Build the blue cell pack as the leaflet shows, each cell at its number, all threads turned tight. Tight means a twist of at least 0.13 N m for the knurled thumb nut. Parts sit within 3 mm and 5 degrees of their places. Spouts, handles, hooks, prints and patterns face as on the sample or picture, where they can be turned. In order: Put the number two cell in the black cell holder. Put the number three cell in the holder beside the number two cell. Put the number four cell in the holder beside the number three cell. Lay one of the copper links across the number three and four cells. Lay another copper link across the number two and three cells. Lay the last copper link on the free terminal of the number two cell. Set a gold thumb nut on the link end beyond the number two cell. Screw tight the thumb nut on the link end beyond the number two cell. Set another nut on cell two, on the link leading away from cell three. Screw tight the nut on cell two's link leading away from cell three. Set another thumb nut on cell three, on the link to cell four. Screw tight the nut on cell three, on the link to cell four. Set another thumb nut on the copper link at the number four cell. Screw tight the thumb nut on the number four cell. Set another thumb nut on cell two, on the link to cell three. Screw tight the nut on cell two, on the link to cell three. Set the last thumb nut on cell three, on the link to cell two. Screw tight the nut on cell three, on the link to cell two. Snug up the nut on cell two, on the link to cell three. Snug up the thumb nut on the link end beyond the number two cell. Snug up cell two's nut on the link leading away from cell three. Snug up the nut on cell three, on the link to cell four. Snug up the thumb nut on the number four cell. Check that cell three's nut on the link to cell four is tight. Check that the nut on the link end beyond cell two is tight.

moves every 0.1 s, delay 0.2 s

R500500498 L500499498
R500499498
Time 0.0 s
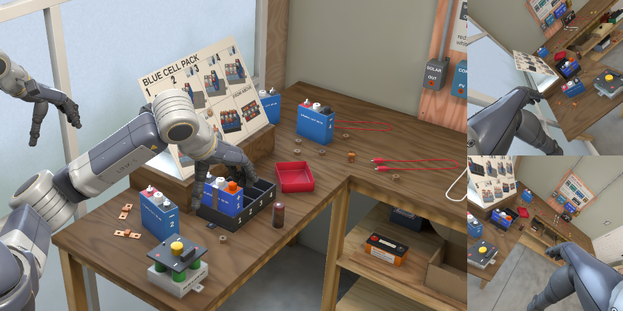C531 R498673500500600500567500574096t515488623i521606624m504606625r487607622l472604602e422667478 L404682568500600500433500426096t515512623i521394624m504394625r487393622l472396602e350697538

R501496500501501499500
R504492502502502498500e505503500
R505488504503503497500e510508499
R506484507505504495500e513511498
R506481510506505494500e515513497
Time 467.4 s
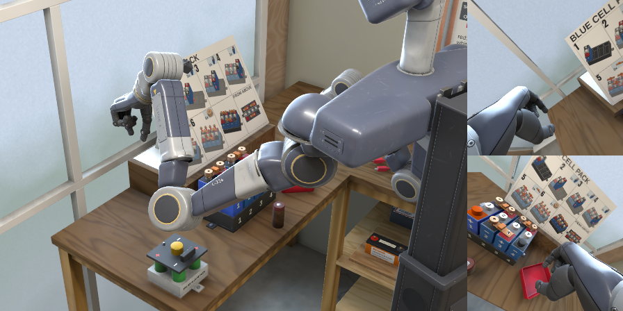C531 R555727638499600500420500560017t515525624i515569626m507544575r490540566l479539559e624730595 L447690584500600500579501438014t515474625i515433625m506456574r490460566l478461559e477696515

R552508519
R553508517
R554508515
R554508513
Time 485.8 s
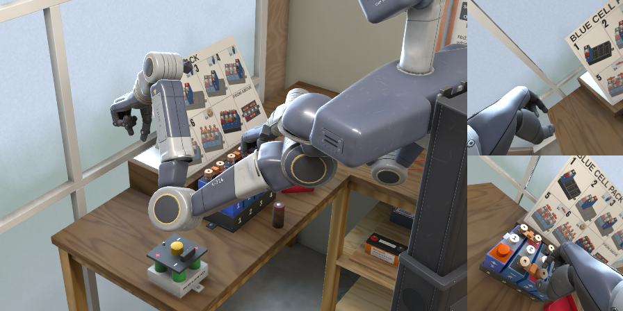C531 R520734620500600500420500560013t513527624i518565624m507545570r490542562l479541556e609724605 L447690584500600500579501438014t515474625i515433625m506456574r490460566l478461559e477696515

Rt498509500i503492499
Rt506511499i496488497
Rt510512498i493485496
Rt511507499i494489497
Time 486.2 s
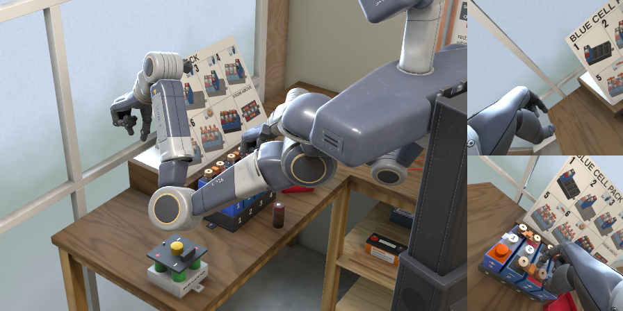C531 R520734621500600500420500560002t502535624i530560625m507545570r490542562l479541556e609723605 L447690584500600500579500438014t515474625i515433625m506456574r490460566l478461559e477696515

hold
Rt510506498i494492496
Rt511507498
Rt512508497i494491495
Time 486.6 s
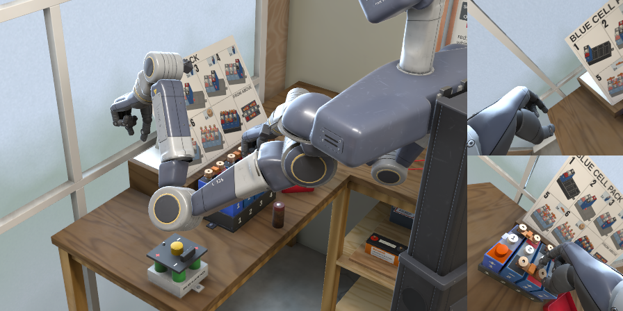C531 R520734621500600500420500560000t505536624i527556625m507545570r490542562l479541556e609723605 L448690584500600500579501438014t515474625i515433625m506456574r490460566l478461559e477696515

Rt512509497i495490496
Rt512510496i495490495
Ri496489495
Rt509512496
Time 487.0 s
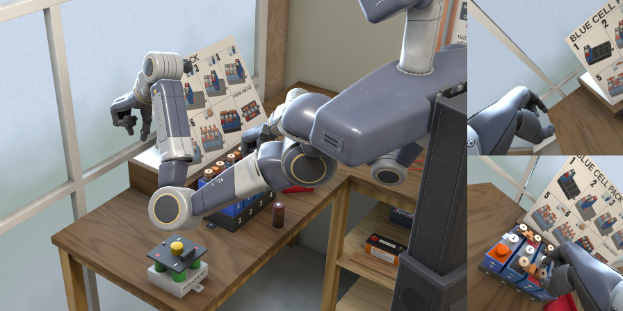C531 R520734621500600500420500560005t509532624i521560625m507545570r490542562l479541556e609723605 L447690584500600500579501438014t515474625i515433625m506456574r490460566l478461559e477696515

Rt504499500i498500500
Rt502496500i499503500
Rt501495500i499504500
Rt497496500i503503500
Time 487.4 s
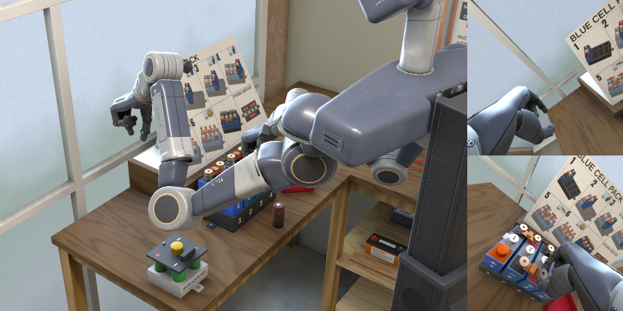C531 R520734620500600500420500560007t515531624i516562625m507545570r490542562l479541556e609724605 L447690584500600500579501438014t515474625i515433625m506456574r490460566l478461559e477696515

R502500500t491499500i509500500
Rt486504500i513496500
Rt486507500i512493500
Rt494509500i506492499
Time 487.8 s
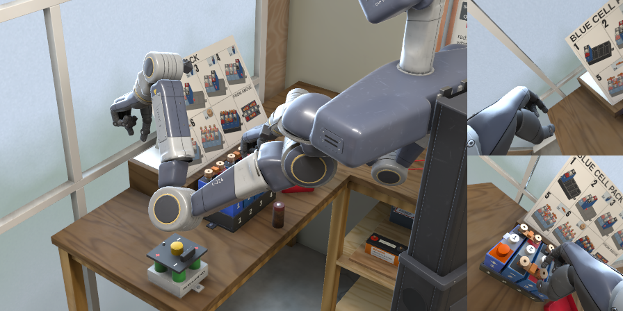C531 R520735620500600500420500560013t511527624i521565625m507545570r490542562l479541556e609724605 L447690584500600500579501438014t515474625i515433625m506456574r490460566l478461559e477696515

Rt503511499i498490498
Rt509512498i493486496
Rt512508499
hold
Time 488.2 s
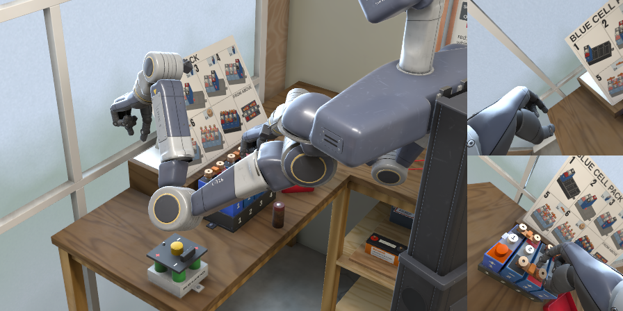C531 R520735621500600500420500560000t503536624i529558625m507545570r490542562l479541556e609724605 L447690584500600500579500438014t515474625i515433625m506456574r490460566l478461559e477696515

Ri495491496
Rt510506498
Rt511507497i494491495
Rt512508497i494490496
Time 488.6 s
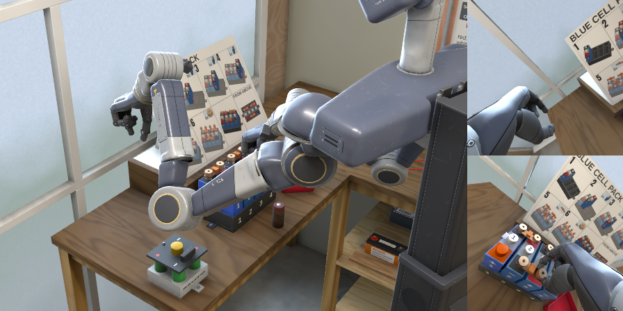C531 R520734621500600500420500560000t505536624i526558625m507545570r490542562l479541556e609724605 L447690584500600500579501438014t515474625i515433625m506456574r490460566l478461559e477696515

Rt512509497
Rt511511496i495489495
Ri497488495
Rt504499500i497500500
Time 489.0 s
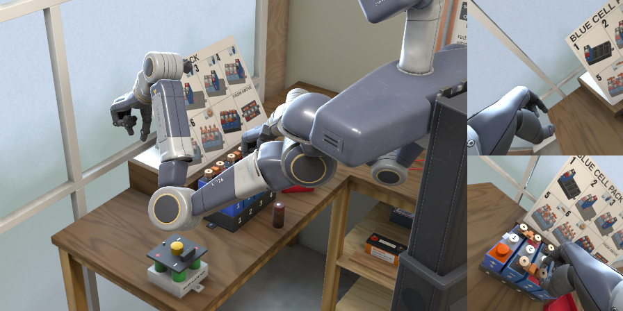C531 R520734620500600500420500560006t511532624i520561625m507545570r490542562l479541556e609724605 L447690584500600500579501438014t515474625i515433625m506456574r490460566l478461559e477696515

Rt502497500i499501500
Rt502494500i500504500
Rt499495500i501502499
R501500500t493498500i506501499
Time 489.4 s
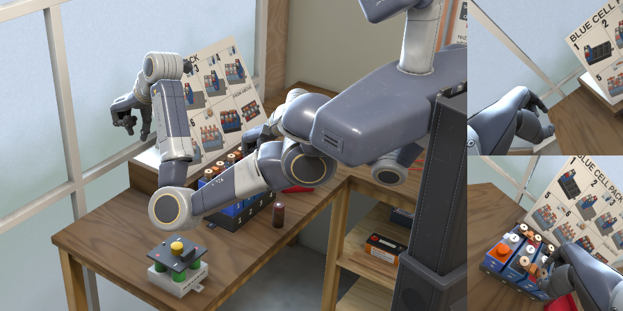C531 R520734620500600500420500560009t516530624i515564625m507545570r490542562l479541556e609724605 L447690584500600500579501438014t515474625i515433625m506456574r490460566l478461559e477696515

Rt487503500i511497500
Rt486507500i513494500
Rt491508500i509492500
Rt500509500i502491499
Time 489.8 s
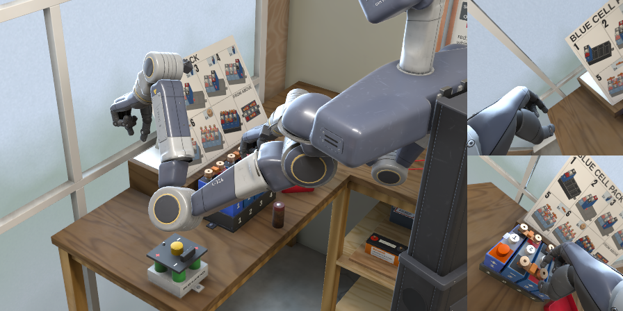C531 R520735620500600500420500560012t507528624i523564625m507545570r490542562l479541556e609724605 L447690584500600500579501438014t515474625i515433625m506456574r490460566l478461559e477696515

Rt507511499i495487497
Rt510512498i492485495
Rt510507499i494490497
Rt510506499i495491497
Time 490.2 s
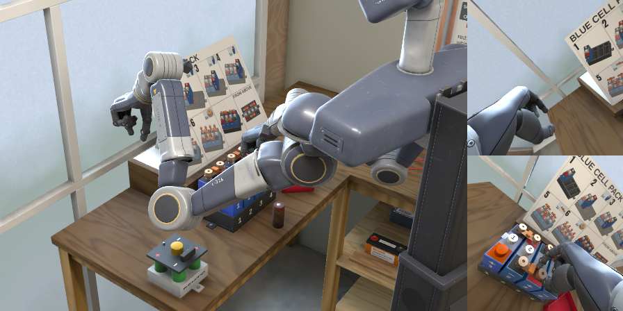C531 R520735621500600500420500560000t504536624i528556625m507545570r490542562l479541556e609724605 L447690584500600500579500438014t515474625i515433625m506456574r490460566l478461559e477696515

Rt511506498i495491496
Rt512507497i495491495
Ri495491495
Rt512509497i495490495
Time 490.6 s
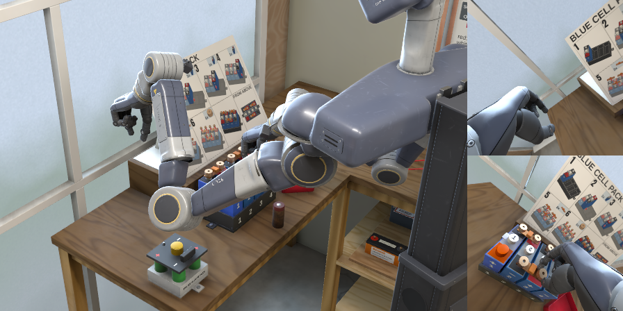C531 R520735621500600500420500560001t505536624i526557625m507545570r490542562l479541556e609724605 L447690584500600500579501438014t515474625i515433625m506456574r490460566l478461559e477696515

Ri495489496
Rt511511496
Rt509512496i498488496
Rt504498500i498501500
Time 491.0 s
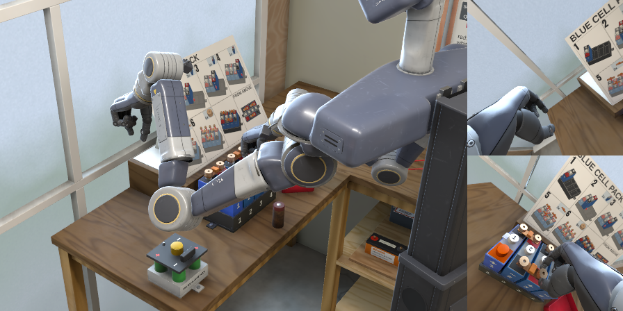C531 R520735620500600500420500560006t512532624i519561625m507545570r490542562l479541556e609724605 L447690584500600500579501438014t515474625i515433625m506456574r490460566l478461559e477696515

Rt501495500i498504499
Rt500495500i499504499
Rt495496500i504502499
Rt490500500i510499500
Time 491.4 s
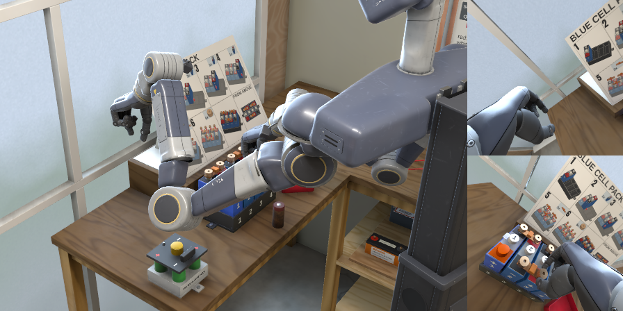C531 R520735620500600500420500560011t516529624i515564625m507545570r490542562l479541556e609724605 L447690584500600500579501438014t515474625i515433625m506456574r490460566l478461559e477696515

Rt486505500i513495500
Rt488507500i511493500
Rt495509500i504492500
Rt504511499i497489498
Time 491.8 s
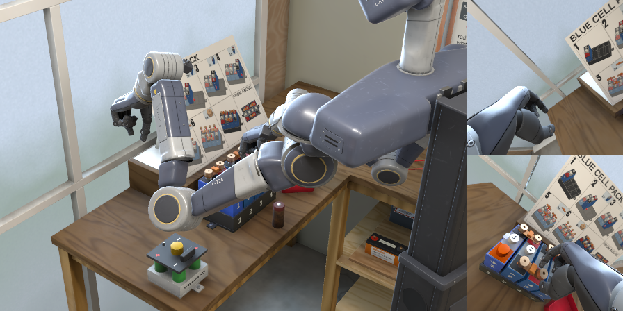C531 R520735620500600500420500560010t505529624i527563625m507545570r490542562l479541556e609724605 L447690584500600500579501438014t515474625i515433625m506456574r490460566l478461559e477696515

Rt510513498i493486496
Rt511508499
Rt510506499i495491497
Rt511506499
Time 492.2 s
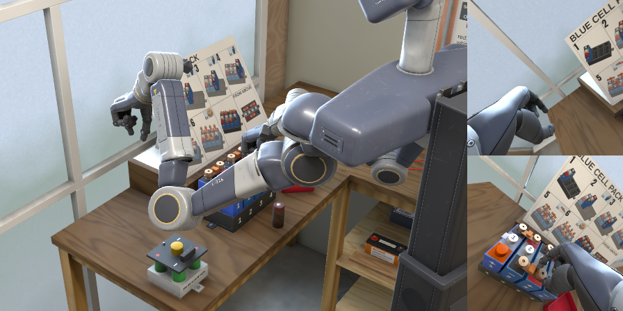C531 R520735621500600500420500560000t503537624i527556625m507545570r490542562l479541556e609724605 L447690584500600500579501438014t515474625i515433625m506456574r490460566l478461559e477696515

Rt511506498i494491496
Rt511507497i494491495
Rt512508497i494490495
Rt512510496i495490495
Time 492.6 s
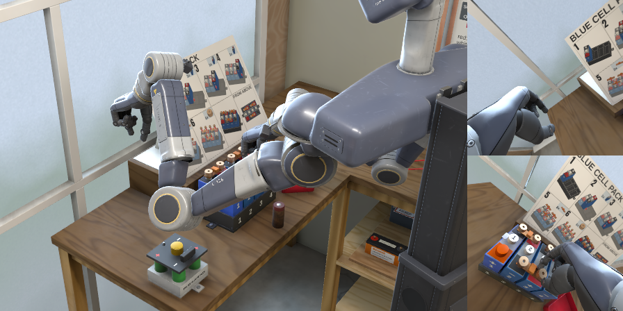C531 R520735621500600500420500560002t506535624i524558625m507545570r490542562l479541556e609724605 L447690584500600500579501438014t515474625i515433625m506456574r490460566l478461559e477696515

Rt511511496
Ri498488496
Rt504499500i498500500
Rt502496500i498503500
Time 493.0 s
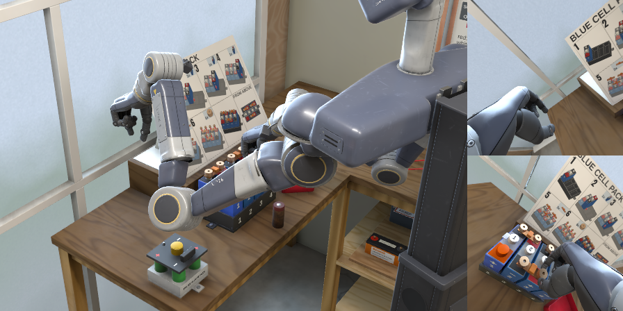C531 R520735620500600500420500560007t513532624i517561625m507545570r490542562l479541556e609724605 L447690584500600500579501438014t515474625i515433625m506456574r490460566l478461559e477696515

Rt501495500i499504499
Rt498496500i502502499
Rt492499500i508500500
Rt487503500i513496500
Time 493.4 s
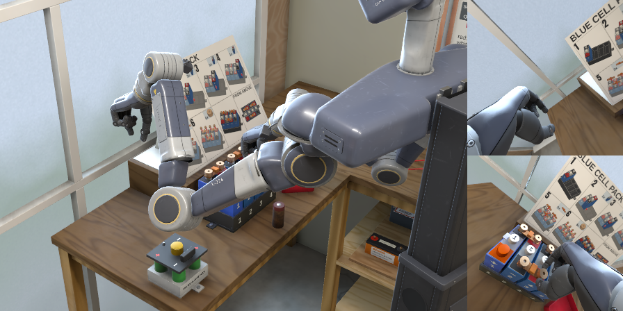C531 R520735620500600500420500560012t516528624i515565624m507545570r490542562l479541556e609724605 L447690584500600500579501438014t515474625i515433625m506456574r490460566l478461559e477696515

Rt486507500i513493500
Rt492508500i507493500
Rt501510500i499491499
Rt508512499i493487497
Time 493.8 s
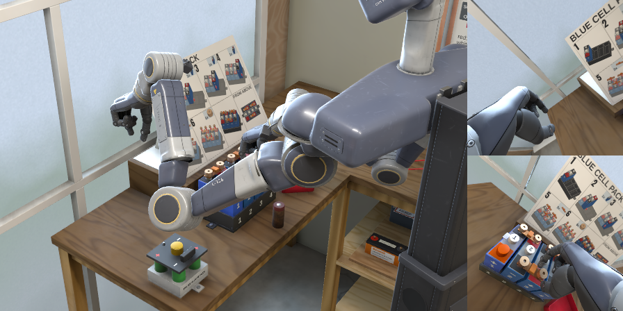C531 R520735620500600500420500560008t502531624i529561625m507545570r490542562l479541556e609724605 L447690584500600500579501438014t515474625i515433625m506456574r490460566l478461559e477696515

Rt510512498i492485495
Rt510507499i495491497
Rt511506499
Rt512506498i496491496
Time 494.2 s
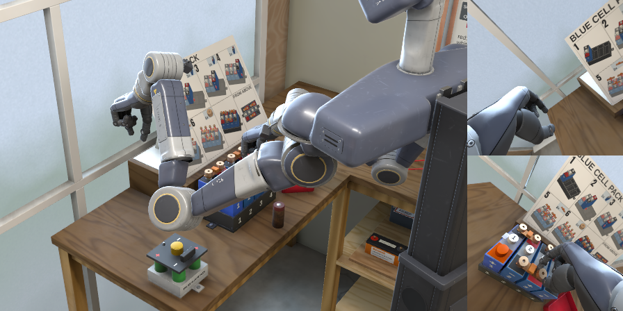C531 R520735621500600500420500560000t503537624i526556625m507545570r490542562l479541556e609724605 L447690584500600500579501438014t515474625i515433625m506456574r490460566l478461559e477696515

Rt512507498i495491496
Rt512508497i494491495
Rt512509497i494490495
Rt512510496i495489495
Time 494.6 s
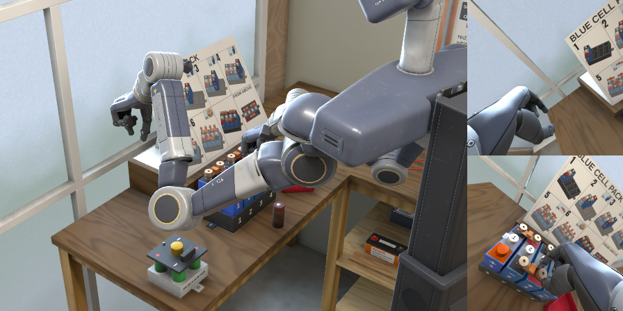C531 R520735621500600500420500560002t506534624i524558625m507545570r490542562l479541556e609724605 L447690584500600500579501438014t515474625i515433625m506456574r490460566l478461559e477696515

hold
Rt509512496
Rt503498500i499501500
Rt502495500i499504500
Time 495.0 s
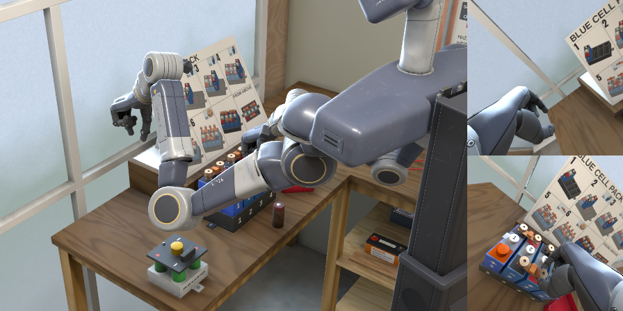C531 R520735620500600500420500560007t514532624i516561625m507545570r490542562l479541556e609724605 L447690584500600500579501438014t515474625i515433625m506456574r490460566l478461559e477696515

Rt500495500
Rt494497500i505502500
Rt488501500i510498500
Rt485506500i513494500
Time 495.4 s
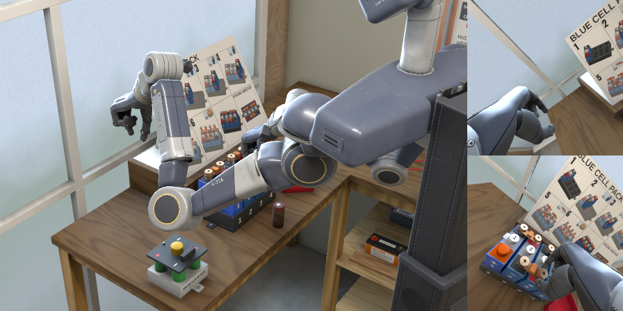C531 R520735620500600500420500560013t516527624i516565625m507545570r490542562l479541556e609724605 L447690584500600500579501438014t515474625i515433625m506456574r490460566l478461559e477696515

Rt489508500i510493499
Rt497509500i503492499
Rt506511499i496489497
Rt511512498i493485496
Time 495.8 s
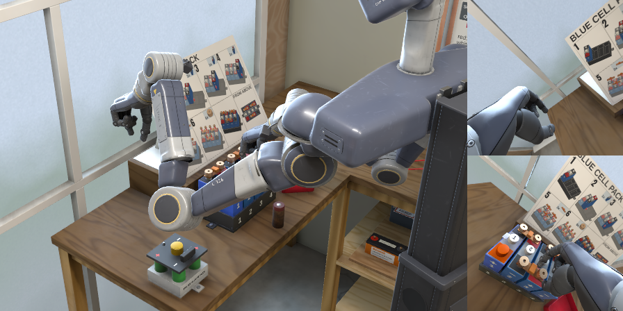C531 R520735621500600500420500560006t501532624i530561625m507545570r490542562l479541556e609724605 L447690584500600500579501438014t515474625i515433625m506456574r490460566l478461559e477696515

Rt511507499i494489497
Ri495491497
Rt511506499i495491496
Rt511507498i495491496
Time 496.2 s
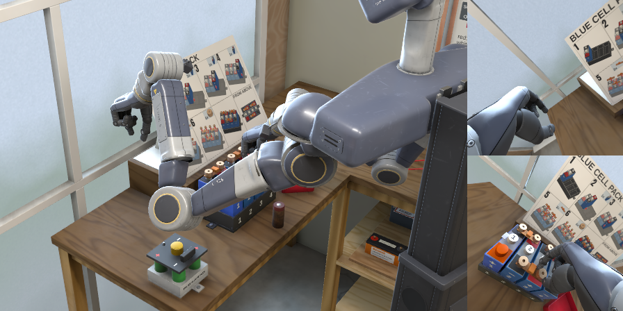C531 R520735621500600500420500560000t504537624i527556625m507545570r490542562l479541556e609724605 L448690584500600500579501438014t515474625i515433625m506456574r490460566l478461559e477696515

Rt512508497i495491495
Rt512509496i494491495
Rt512510496i494490495
Rt511511496
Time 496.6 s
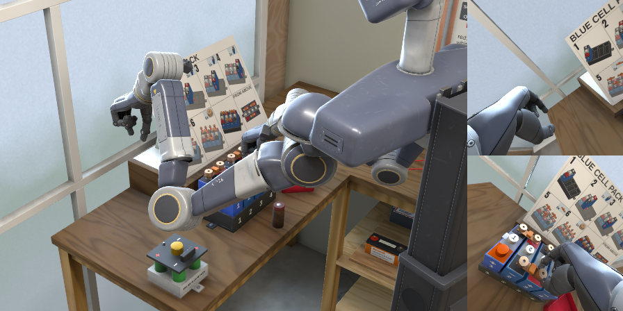C531 R520735621500600500420500560003t507534624i523559625m507545570r490542562l479541556e609724605 L447690584500600500579501438014t515474625i515433625m506456574r490460566l478461559e477696515

hold
Rt503499500i498500500
Rt502496500i499503500
Rt501495500i499504500
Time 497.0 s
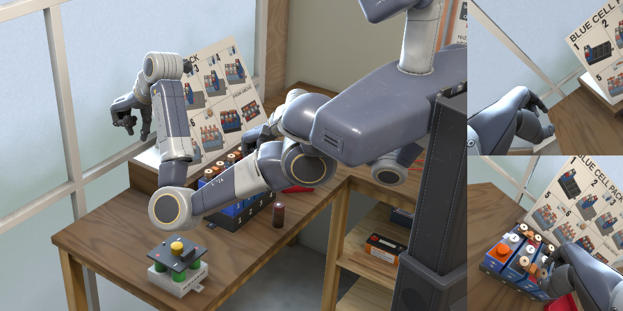C531 R520735620500600500420500560007t515532624i516561625m507545570r490542562l479541556e609724605 L447690584500600500579501438014t515474625i515433625m506456574r490460566l478461559e477696515

Rt497496500i503502500
Rt491499500i509500500
Rt486504500i513496500
Rt487507500i512493500
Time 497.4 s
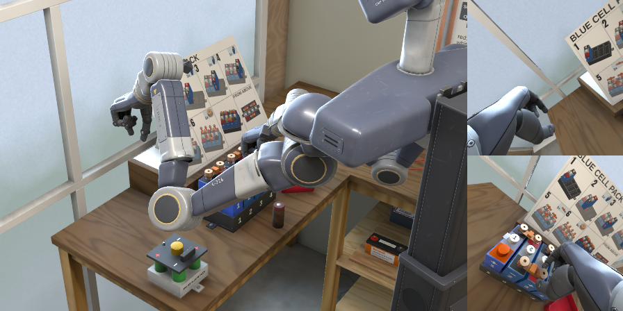C531 R520735620500600500420500560013t515527624i517565625m507545570r490542562l479541556e609724605 L447690584500600500579501438014t515474625i515433625m506456574r490460566l478461559e477696515

Rt494509500i506492499
Rt503510499i498490498
Rt509512499i493486496
Rt511508499
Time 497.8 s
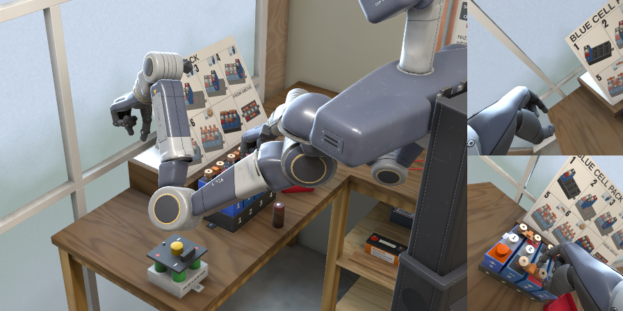C531 R520735621500600500420500560004t501534624i531560625m507545570r490542562l479541556e609724605 L447690584500600500579500438014t515474625i515433625m506456574r490460566l478461559e477696515

Ri495491497
Rt510506498
Rt511507498i495491496
Rt511507497i494491495
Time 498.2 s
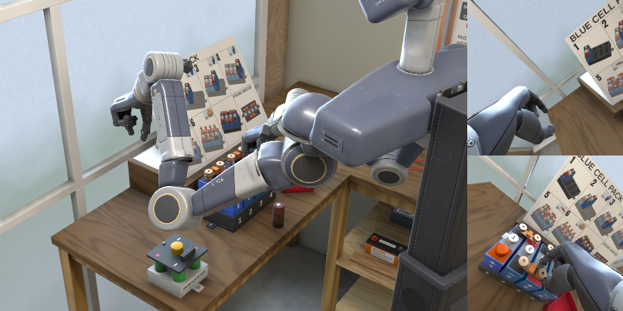C531 R520735621500600500420500560000t505536624i527557625m507545570r490542562l479541556e609724605 L448690584500600500579501438014t515474625i515433625m506456574r490460566l478461559e477696515

Rt512508497i494491495
Ri494490495
Rt511511497
Rt510512496i498488496
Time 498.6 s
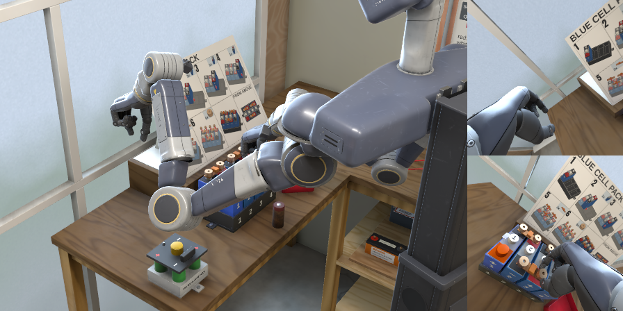C531 R520735621500600500420500560005t509533624i521560625m507545570r490542562l479541556e609724605 L447690584500600500579501438014t515474625i515433625m506456574r490460566l478461559e477696515

Rt505499500i498500500
Rt503497500i498502500
Rt501495500i498504500
Rt499496500i501503499
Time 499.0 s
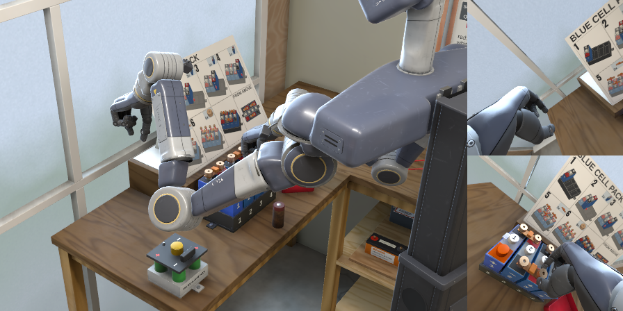C531 R520735620500600500420500560008t516531624i516562625m507545570r490542562l479541556e609724605 L447690584500600500579501438014t515474625i515433625m506456574r490460566l478461559e477696515

Rt493498500i506501500
Rt488502500i512497500
Rt486506500i513494500
Rt491508499i509492499
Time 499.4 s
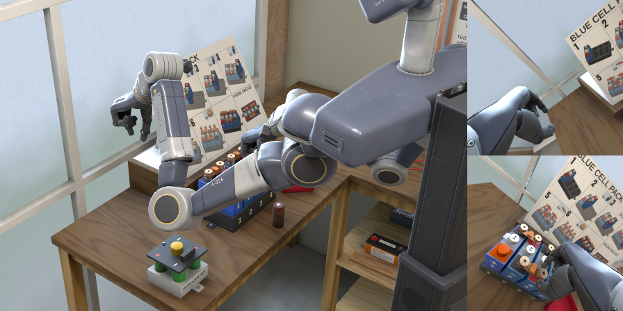C531 R520735620500600500420500560014t513527624i519565625m507545570r490542562l479541556e609724605 L447690584500600500579501438014t515474625i515433625m506456574r490460566l478461559e477696515

Rt499510499i501491498
Rt507512499i495488497
Rt510512499i492485496
Rt510507499i494490497
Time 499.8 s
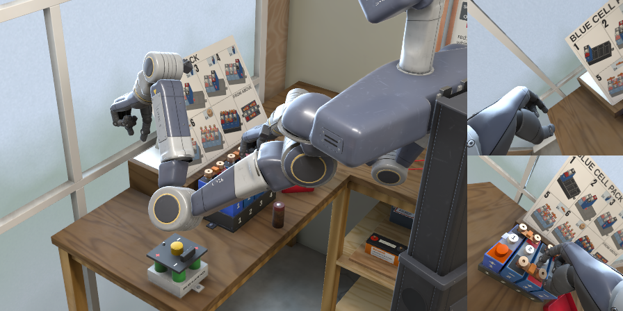C531 R520735621500600500420500560003t502534624i530560625m507545570r490542562l479541556e609724605 L447690584500600500579500438014t515474625i515433625m506456574r490460566l478461559e477696515

R501500498t510506499i495491497
Rt511506498i495491496
Rt512507498i495491496
Rt512508497i494491495
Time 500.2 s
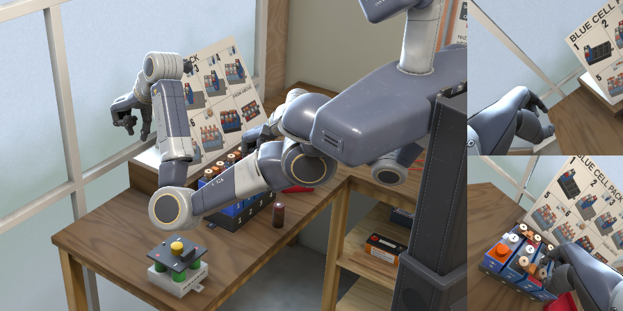C531 R520735621500600500420500560000t504536624i526557625m507545570r490542562l479541556e609724605 L447690584500600500579501438014t515474625i515433625m506456574r490460566l478461559e477696515

Rt513509497
Ri496489495
Rt510512496i497488496
Rt508513496
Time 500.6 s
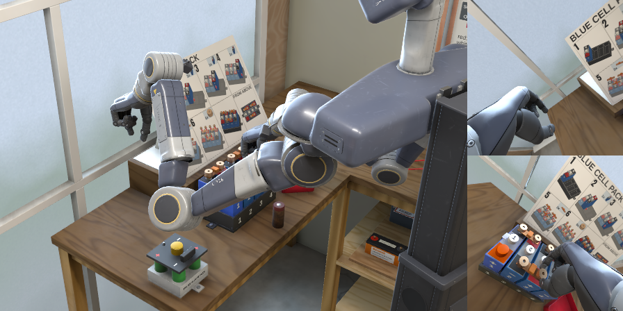C531 R520735621500600500420500560006t510532624i520560625m507545570r490542562l479541556e609724605 L447690584500600500579501438014t515474625i515433625m506456574r490460566l478461559e477696515

Rt504498500i498501500
Rt502495500i499504500
Ri500504499
Rt496497499i504502499
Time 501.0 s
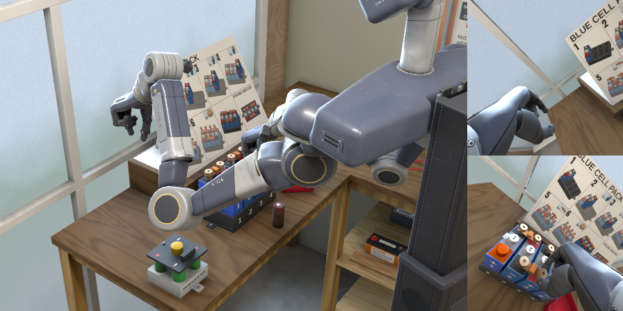C531 R520735620500600500420500560008t516531624i515562625m507545570r490542562l479541556e609724605 L447690584500600500579501438014t515474625i515433625m506456574r490460566l478461559e477696515

Rt490501500i510499500
Rt486505500i513495500
Rt487507500i511493500
Rt495508500i504492499
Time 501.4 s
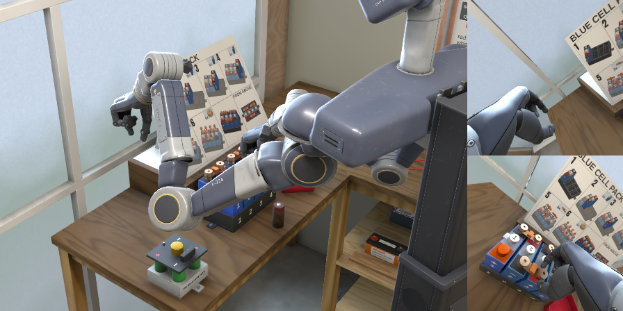C531 R520735620500600500420500560012t510528624i522565625m507545570r490542562l479541556e609724605 L447690584500600500579501438014t515474625i515433625m506456574r490460566l478461559e477696515

Rt504511499i497489498
Rt510512498i493486496
Rt511507499
Rt511506499i495491497
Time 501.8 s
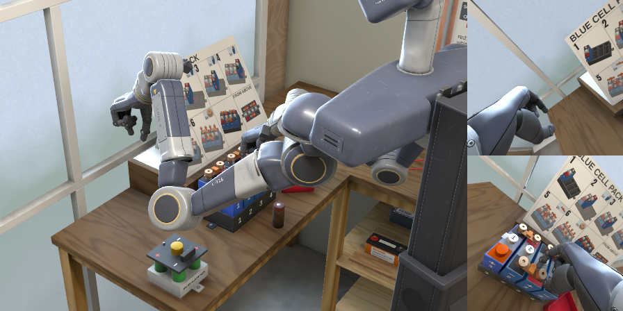C531 R520735621500600500420500560000t503536624i528556624m507545570r490542562l479541556e609724605 L447690584500600500579500438014t515474625i515433625m506456574r490460566l478461559e477696515

hold
Rt511507498i494491496
Rt511508497i494491495
Rt512508497i494491495
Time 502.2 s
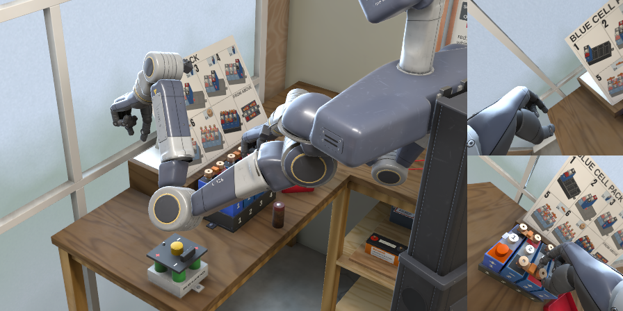C531 R520735621500600500420500560000t505536624i526557625m507545570r490542562l479541556e609724605 L447690584500600500579501438014t515474625i515433625m506456574r490460566l478461559e477696515

Rt512510496i495490495
Rt511511496
Rt510512496i498488496
Rt504499500i497500500
